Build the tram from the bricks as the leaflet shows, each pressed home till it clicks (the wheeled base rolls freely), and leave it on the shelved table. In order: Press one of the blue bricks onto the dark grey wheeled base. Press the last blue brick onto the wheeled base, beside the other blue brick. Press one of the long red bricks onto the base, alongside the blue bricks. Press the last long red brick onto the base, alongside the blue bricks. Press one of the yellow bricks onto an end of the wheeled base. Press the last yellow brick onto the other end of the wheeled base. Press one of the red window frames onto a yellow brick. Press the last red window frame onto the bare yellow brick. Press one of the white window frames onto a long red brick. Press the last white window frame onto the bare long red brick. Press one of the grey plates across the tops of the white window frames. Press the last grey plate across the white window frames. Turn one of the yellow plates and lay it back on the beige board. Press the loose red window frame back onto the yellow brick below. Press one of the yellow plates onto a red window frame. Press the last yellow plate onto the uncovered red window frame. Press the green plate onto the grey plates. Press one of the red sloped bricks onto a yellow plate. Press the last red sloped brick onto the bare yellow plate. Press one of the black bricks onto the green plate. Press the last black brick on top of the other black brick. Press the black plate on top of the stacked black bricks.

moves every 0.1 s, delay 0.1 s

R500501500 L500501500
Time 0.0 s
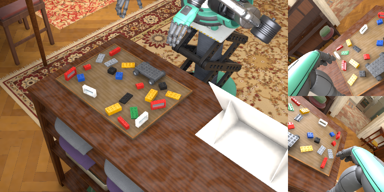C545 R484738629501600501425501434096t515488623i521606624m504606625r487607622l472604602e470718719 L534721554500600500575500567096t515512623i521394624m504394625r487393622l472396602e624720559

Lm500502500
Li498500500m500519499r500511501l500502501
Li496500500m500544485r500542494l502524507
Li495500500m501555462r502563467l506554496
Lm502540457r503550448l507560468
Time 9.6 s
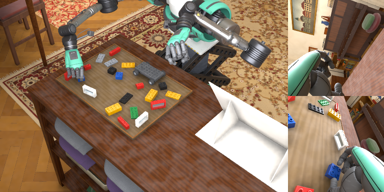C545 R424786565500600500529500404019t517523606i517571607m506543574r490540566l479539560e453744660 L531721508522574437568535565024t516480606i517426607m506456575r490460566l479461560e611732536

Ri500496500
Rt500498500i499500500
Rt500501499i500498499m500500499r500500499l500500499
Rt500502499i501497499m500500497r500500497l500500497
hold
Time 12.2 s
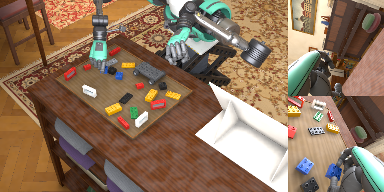C545 R455776566499600500491500400016t517525607i518568608m506545563r490542556l478542550e447736673 L531721508522574437568535565024t516480606i517426607m506456575r490460566l479461560e611732536

R549499502500517500500
R548499502500518500500
R548500502500518499500
R548500502500518499500e515486472
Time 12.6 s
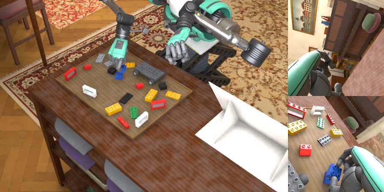C545 R476774566499600500466499406016t517525607i518568608m506545563r490542556l478542550e450731667 L531721508522574437568535565024t516480606i517426607m506456575r490460566l479461560e611732536

R548500502500517500500e519485468
R547501502500517500500e523487466
R543502501500516500500
R537501501500514500500
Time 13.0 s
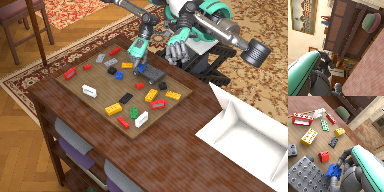C545 R496774567499600500442499418016t517525607i518568608m506545563r490542556l478542550e457726654 L531721508522574437568535565024t516480606i517426607m506456575r490460566l479461560e611732536

R524505501500509500500
R510508501
R502507501
hold
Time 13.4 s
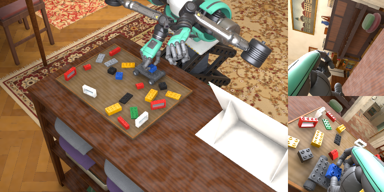C545 R507775567498600500431498427016t517525607i518568608m506545563r490542556l478542550e464726646 L531721508522574437568535565024t516480606i517426607m506456575r490460566l479461560e611732536

hold
hold
R499501501499501497500
R498501501498501495500
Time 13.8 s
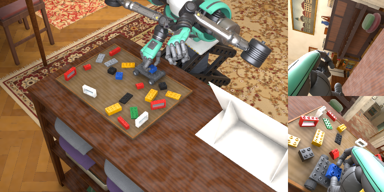C545 R507776567499600499432499427016t517525607i518568608m506545563r490542556l478542550e464726645 L531721508522574437568535565024t516480606i517426607m506456575r490460566l479461560e611732536

R499502501498501496500
R500503501
R500505500
R500506500
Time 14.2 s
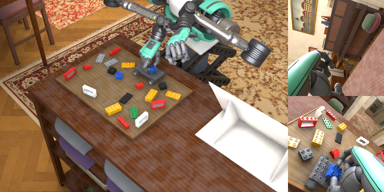C545 R507777567503600497430500428016t517525607i518568608m506545563r490542556l478542550e462727647 L531721508522574437568535565024t516480606i517426607m506456575r490460566l479461560e611732536

hold
hold
hold
hold
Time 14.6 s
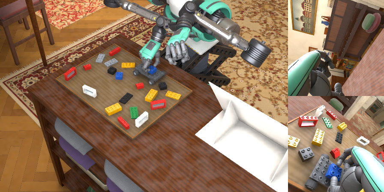C545 R507777567503600497430500428016t517525607i518568608m506545563r490542556l478542550e462728647 L531721508522574437568535565024t516480606i517426607m506456575r490460566l479461560e611732536

hold
hold
hold
hold
hold
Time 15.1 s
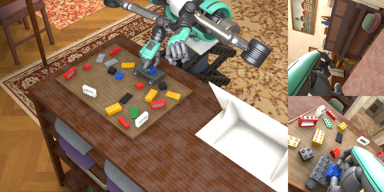C545 R507777567503600497430500428016t517525607i518568608m506545563r490542556l478542550e462728647 L531721508522574437568535565024t516480606i517426607m506456575r490460566l479461560e611732536

hold
R500503500t501510496i501489495r500501501l500499501
R500504500t502516494i503484492
R500506500t502517493i503483491r500501500
R500509500
R500511500t502518493i503483492l500501500
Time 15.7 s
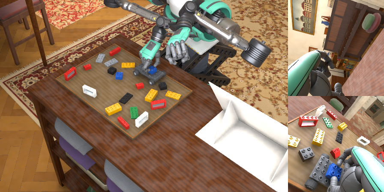C545 R507778567503600497431500428016t517525606i517568607m506545563r490543557l478541551e462728647 L531721508522574437568535565024t516480606i517426607m506456575r490460566l479461560e611732536

R500510500
R500511501
R500512501
hold
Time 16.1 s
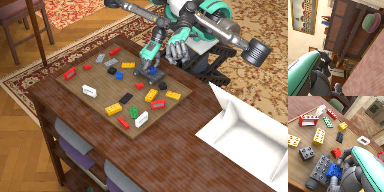C545 R507779567503600497431500428016t518526606i518568607m506545563r490543556l478542551e462729647 L531721508522574437568535565024t516480606i517426607m506456575r490460566l479461560e611732536

R500508500
hold
hold
hold
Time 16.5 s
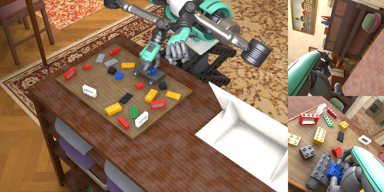C545 R507780567503600497431500428016t518525606i518568607m506545563r490543556l478542551e462730647 L531721508522574437568535565024t516480606i517426607m506456575r490460566l479461560e611732536

hold
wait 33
R500502501t500512496i501488496
R500500501t500503499i500497499
R500500500t500499500i500501500
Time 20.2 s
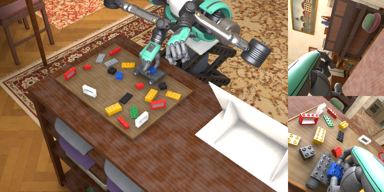C545 R507780567503600497431500428016t518525606i517568607m506545563r490543556l478542551e462729647 L531721508522574437568535565024t516480606i517426607m506456575r490460566l479461560e611732536

R500499500t500498500
R500493500t500497500i500502500
R500485500t500500499i500499500e500490502
R498480500500499500500t500497500i500504500m500500501r500499501l500500501e499488504
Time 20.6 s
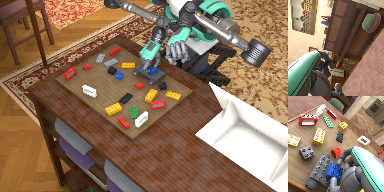C545 R507778567503600497431500428019t518523606i518569607m506545563r490543556l478542551e462729647 L531721508522574437568535565024t516480606i517426607m506456575r490460566l479461560e611732536

R495481500500497500500t499497500i499504500m500499505r500498504l501498503e497488507
R485488500500492501500m500500506r500500504l501497505
R474497500500487501500m500500506r500500504l500499504
R468503499500484501500m500500506r500500504l500500503
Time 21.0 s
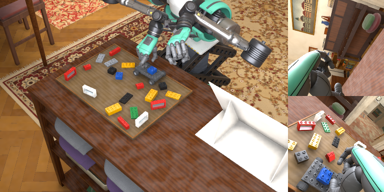C545 R501771567503600498439500420024t517520606i517573607m506544569r490542561l478540556e458726653 L531721508522574437568535565024t516480606i517426607m506456575r490460566l479461560e611732536

R465506499500483501500r500499502l500500503
R464508499500483501500r500500502l500500502
R464509499500483501500m500500501r500500502
R464509500500483501500m500500501l501500501
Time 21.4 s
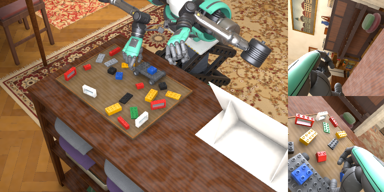C545 R487773567502600499459500409024t517520606i517573607m506544573r490542564l478540558e452730662 L531721508522574437568535565024t516480606i517426607m506456575r490460566l479461560e611732536

R465510500500482501500r500499501e491507520
R467511499500483502500r500499501
R471511499500486502500l500499501
R482512500501491501500r500499501
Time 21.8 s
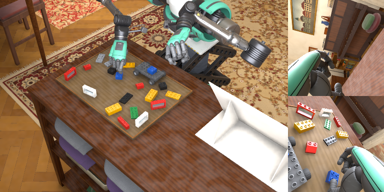C545 R471778567500600499486499401024t517520606i517573607m506544574r490541565l479539559e448735672 L531721508522574437568535565024t516480606i517426607m506456575r490460566l479461560e611732536

R492511500501496500500
R498507500
hold
hold
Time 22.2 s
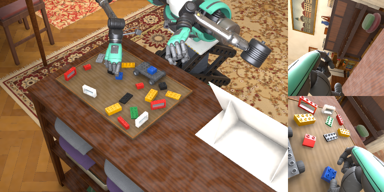C545 R469781567500600500489500401024t517520606i517573607m506544574r490540566l479539560e448737672 L531721508522574437568535565024t516480606i517426607m506456575r490460566l479461560e611732536

hold
R501507501
R501513501
R500514501
R500511500t500503500i500497500
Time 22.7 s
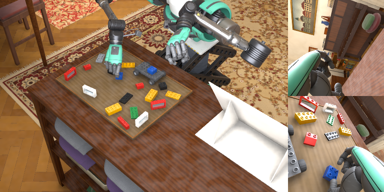C545 R469783567500600501489501401024t517520606i517573607m506544574r490540566l479539560e448738673 L531721508522574437568535565024t516480606i517426607m506456575r490460566l479461560e611732536

R500508500t500505500i500495500
hold
R500502500t500503500i500495500
Rt500502500i500495500
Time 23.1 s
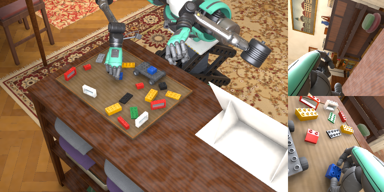C545 R469786567500600500489500401017t517524606i517569608m506544574r490540566l479539560e447740673 L531721508522574437568535565024t516480606i517426607m506456575r490460566l479461560e611732536

Ri501495500
Rt500500499i500499499l500500499
Rt500503498i500497498m500500498r500500498l501501498
Rt501505498i501495497m500500497r500500497l501500497
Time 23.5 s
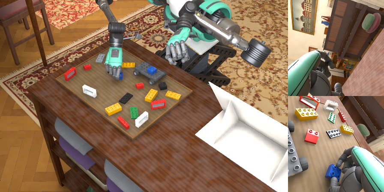C545 R469786567500600500489500401016t517524607i517567608m506544574r490540566l478539560e447740673 L531721508522574437568535565024t516480606i517426607m506456575r490460566l479461560e611732536

Rm500500497r500500497l501501497
R500498501t500506498i501492497m500500497r500500497
R500495500m500500497r500500497l500500498
R500490500m500500497r500500497l500500498
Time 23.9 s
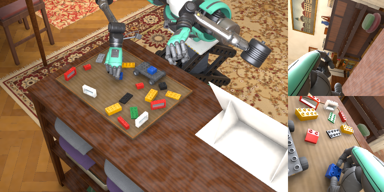C545 R469786567500600500489500401016t517525607i517567608m506544571r490540563l479540556e447740673 L531721508522574437568535565024t516480606i517426607m506456575r490460566l479461560e611732536

R501486500
R505483501500502499500i501493498m500500497r500500497l500501498e500487500
R510484502500505500500
R519486504500510500500m500500497r500501497l500501498
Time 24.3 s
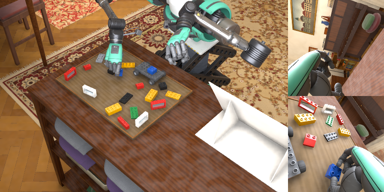C545 R470780567501600500488500401016t517525607i517567608m506544567r491540560l479540554e448737673 L531721508522574437568535565024t516480606i517426607m506456575r490460566l479461560e611732536

R526488504499515500500
R529490505500517500500m500501498l500501498
R529491506500517501500m500501498r499501499
R529492505500518501500
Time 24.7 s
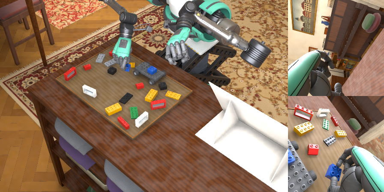C545 R480774569500600500468500405016t517525607i517567608m506544564r491541557l478541552e449732669 L531721508522574437568535565024t516480606i517426607m506456575r490460566l479461560e611732536

R529493505500518500500
R529493505500517500500r500502499e514483479
R528494505500517500500
R526495505500516500500
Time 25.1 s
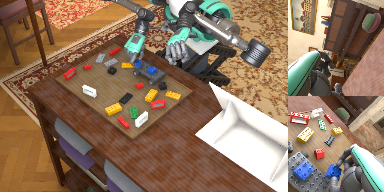C545 R492770571499600499445499417016t517525607i517567608m506545563r490542556l478542551e454726660 L531721508522574437568535565024t516480606i517426607m506456575r490460566l479461560e611732536

R523497504500513500500
R514502502500508500500
R505507501
R501506501
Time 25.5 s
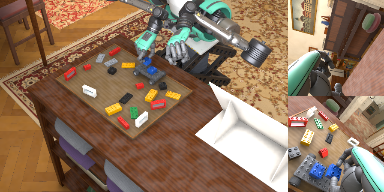C545 R501769572499600499430498429016t517525607i517567608m506545563r490543555l478542551e460723652 L531721508522574437568535565024t516480606i517426607m506456575r490460566l479461560e611732536

R500503501
hold
hold
R499504501499499498500
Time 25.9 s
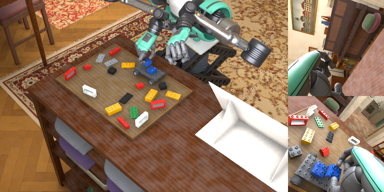C545 R502770572499600499429499429016t517525607i517567608m506545563r490543555l478542551e460723652 L531721508522574437568535565024t516480606i517426607m506456575r490460566l479461560e611732536

R498509502499498496500
R498514501499499497500
R499516500
R501512499
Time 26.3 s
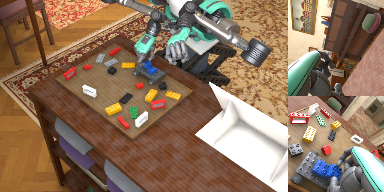C545 R501774573503600498430500428016t517525607i517567608m506545563r490543555l478542551e458726654 L531721508522574437568535565024t516480606i517426607m506456575r490460566l479461560e611732536

R501506499
R501505500
R501505500
R500504500
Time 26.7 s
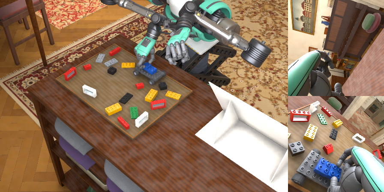C545 R501777572503600498430500428016t517525607i517567608m506545563r490543555l478542551e458728653 L531721508522574437568535565024t516480606i517426607m506456575r490460566l479461560e611732536

hold
hold
hold
R500503500
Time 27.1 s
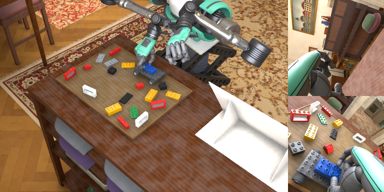C545 R501777572503600498431500428016t517525607i517567608m506545563r490543555l478542551e458728653 L531721508522574437568535565024t516480606i517426607m506456575r490460566l479461560e611732536

R500504500t500508497i502489495
R500506500t500509497e500497500
R500509500e500498500
R500510500
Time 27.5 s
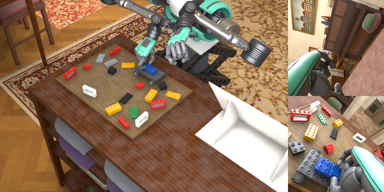C545 R502778572503600497430500428016t517525607i517567608m506545563r490543555l478542551e458728653 L531721508522574437568535565024t516480606i517426607m506456575r490460566l479461560e611732536

R500510501t500510496
R499510501
R499509500
R500508500
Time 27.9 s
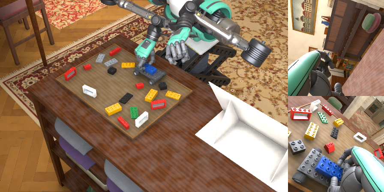C545 R502779572503600497430500428016t517525606i517567607m506545563r490543555l478542551e458728653 L531721508522574437568535565024t516480606i517426607m506456575r490460566l479461560e611732536

hold
hold
hold
hold
hold
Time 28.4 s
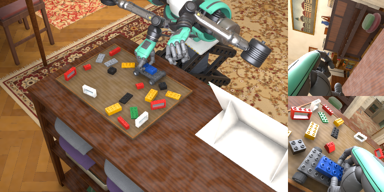C545 R502780572503600497430500428016t517525606i517568607m506545563r490543555l478542551e458729653 L531721508522574437568535565024t516480606i517426607m506456575r490460566l479461560e611732536

R500503500t500507498i501492497 L498507499500499501500t500504500i500496500
R500501500t500502499i500497499 L495512498501497503500t499510508i499490508
R500500500t500499500i500501500 L488516496503494506500t499509509i499491510
R500499500t500498500 L482517495504491509500i499494508
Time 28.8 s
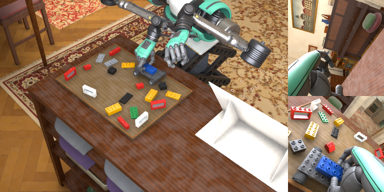C545 R502780572503600498430500428016t517525606i517568608m506545563r490543555l478542551e458728653 L529724508522576438564536567034t516486611i516419613m506456575r490460566l479461560e611732536

R499493500t500497500i500502500 L478519494504489511500
R500485500t500500499i500500499 L477519493504487512500t499502502
R500482501500498500500t499497500i499504500m500500502r500499501l500499501 L478519493504487511500t500501501
R499484503500496500500t499492502i499509501m500499506r500499502 L478519494505487511500
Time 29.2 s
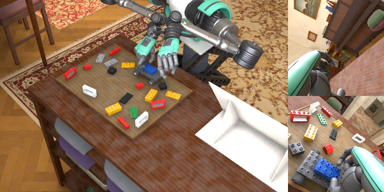C545 R502774572503600498431500427020t516523606i517570607m506545563r490543556l478541551e458726653 L519733505518584449542540581040t515491616i515416618m506456575r490460566l479461560e600731532

R495490505500490501500t498486510i498514509m500498507r500498506l501498505 L477520494505486511500
R493496507500485501500t499490509i499509508m500499507r500499504l501499504e488498520 L477520493505486510500
R491500509499482500500i499506507m500500505r500497504e486501525 L477520493505486509500
R491500509499481500500t500498502i500502502m500500504r500499505l500500502 L477520494506486509500
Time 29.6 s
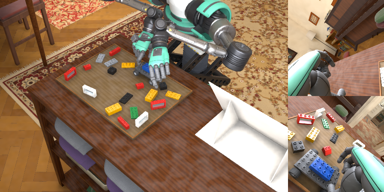C545 R499771575502600498444499417038t515510615i515583616m506543571r490541561l479540555e455726658 L510741503515590459521538590040t515491616i515416618m506456575r490460566l479461560e591731530

R492500509500481500500t499499501m500500502 L478521494506486509500e472500498
R492500509500481501500t500499500r500501503l500500502 L478521493505486509500e473500499
R492500509500480501500l500500502 L478522493506486508500e472502500
R491500509500480500500r500500501 L478522493506485507500e470502502
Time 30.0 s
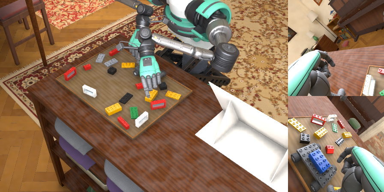C545 R495771579502600498474499403040t515509616i515584617m506543574r490540565l478540558e448729672 L498751500510595472493529595040t515491616i515416618m506456575r490460566l479461560e575732529

R491500509500481500500 L477521493506485507500e471501503
R492501509499481500500l501500501 L477522494506485507500e470502504
R491502509500481501500 L478523493507485506500e469504506
R490501509500481501500 L478522493507485506500
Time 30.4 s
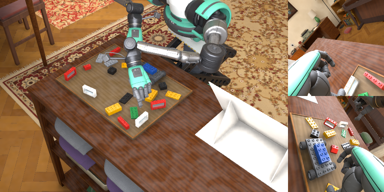C545 R492771583502600498500498400040t515509616i515584617m506543574r490540566l479540559e446732679 L489760498507598482471519594040t515491616i515416618m506456575r490460566l479461560e565733530

R492501509500480500500 L478523493507485505500
R493503509500480500500 L478524494507485504500
R491502509500481501500 L479523493506486504500
R491502509500481501500 L482523494506487504500
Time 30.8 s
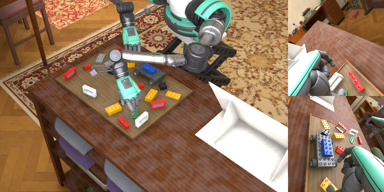C545 R488771587502600499532498405040t515509616i515584617m506543574r490540566l479540559e445737687 L478771495502600496447505585040t515491616i515416618m506456575r490460566l479461560e547737537

R492502509500480500500 L489519496504492503500
R492502509500480500500 L496515499501496501500
R492502509500481501500 L500509499
R492502509500481501500
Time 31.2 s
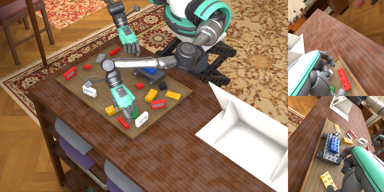C545 R484771591501600499558498419041t515509616i515584617m506543574r490540566l479540559e445741688 L475777494500600500440500580040t515491616i515416618m506456575r490460566l479461560e541739540

R492503509500480501500
R492502509500480500500e500501497
R491502509500481500500
R491502509500481501500
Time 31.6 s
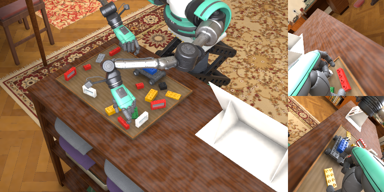C545 R481772595502600499577498437041t515509616i515584617m506543574r490540566l479540559e445743688 L475777494500600500440500580040t515491616i515416618m506456575r490460566l479461560e541739540

R492503509500481501500
R492503509500481501500
R492503509500480501500
R492503508501480501500
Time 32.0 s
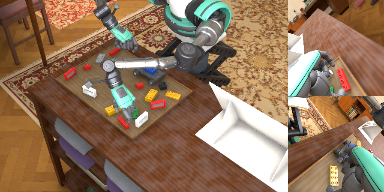C545 R477772599501600498592499462041t515509616i515584617m506543574r490540566l479540559e445745686 L475777494500600500440500580040t515491616i515416618m506456575r490460566l479461560e541739540

R492503508501481500500
R492503509500481500500e501496491
R492503509500481501500
R492503509500481501500
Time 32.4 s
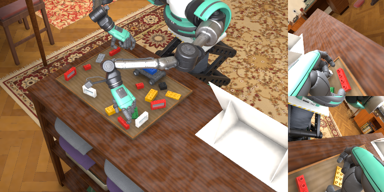C545 R473773602501600499600499490041t515509616i515584617m506543574r490540566l479540559e446745682 L475777494500600500440500580040t515491616i515416618m506456575r490460566l479461560e541739540

R492503509501481501500
R492503509501481501500
R492503509501481501500e501493492
R492504509500481501500e500485494
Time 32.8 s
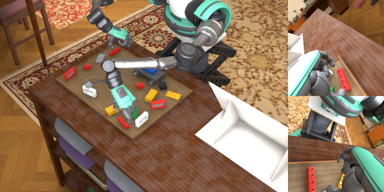C545 R470774606501600499598499520041t515509616i515584617m506543574r490540566l479540559e446745678 L475777494500600500440500580040t515491616i515416618m506456575r490460566l479461560e541739540

R492503509500480501500e500479496
R492503509500480500500e501477496
R492503509501481500500e501478496
R492503509501481501500e502479496
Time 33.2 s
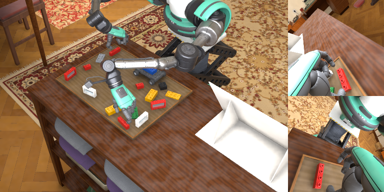C545 R466775611501600500586500551041t515509616i515584617m506543574r490540566l479540559e447736676 L475777494500600500440500580040t515491616i515416618m506456575r490460566l479461560e541739540

R492503508500482501500e502482497
R493503507500484500500e503482498
R496506505500490500500e502488498
R498506502500495501500e501493499
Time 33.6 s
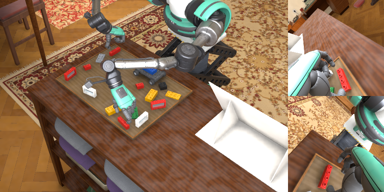C545 R463776614501600500573500568041t515509616i515584617m506543574r490540566l479540559e447730676 L475777494500600500440500580040t515491616i515416618m506456575r490460566l479461560e541739540

R500505501e500498500
Re500498500
hold
hold
